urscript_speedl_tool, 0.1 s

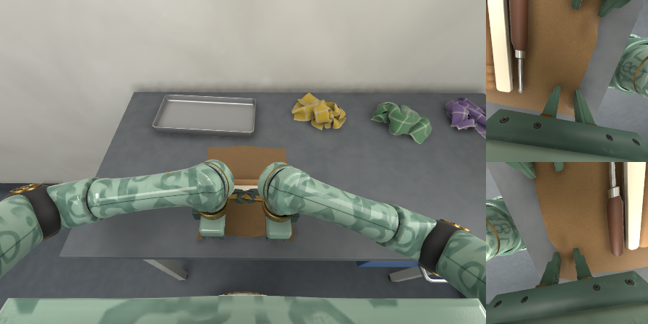R 73 546 183, 0 100 0, 2 0 100, 25. L -60 546 187, 1 100 -1, -3 -1 -100, 25. Base. Head 0 55. Camera 1419, 0 82 57, 100 0 0

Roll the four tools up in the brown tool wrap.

speedl(in_tool([0.001, 0.005, -0.010, 0.00, 0.00, 0.00]), a=5) # right
rq_move(206) # right
speedl(in_tool([0.001, -0.019, 0.000, 0.00, 0.00, 0.00]), a=5) # left
rq_move(208) # left
set_base([0.000, 0.000, 0.00])
set_head([0.00, 0.00])
